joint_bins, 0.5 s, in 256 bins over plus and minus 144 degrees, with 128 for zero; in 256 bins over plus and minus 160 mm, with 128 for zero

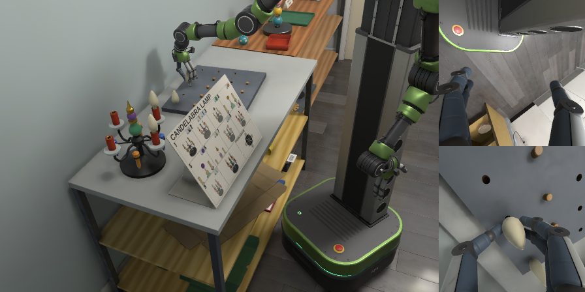R joints 59 35 45 -8 -56 -163, 377 -731 848, -7 24 -97, -27 93 25, 26, tips 0 -23 144, 12 21 146, -12 20 147. L joints 1 -25 71 -1 -109 -1, 20 221 665, -39 0 -92, -92 0 39, 126, tips 0 75 145, 12 -74 147, -12 -74 147. Torso joints 721. Base. Camera 1131 872 1810, -38 -68 -62, -84 53 -7

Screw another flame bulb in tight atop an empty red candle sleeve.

122 125 143 129 117 126 23 128 128 128 128 128 128 128 128 128 128 128 128 128 128 128 255 128 128 128 128 128 128 128 128 128 128 128 128 128
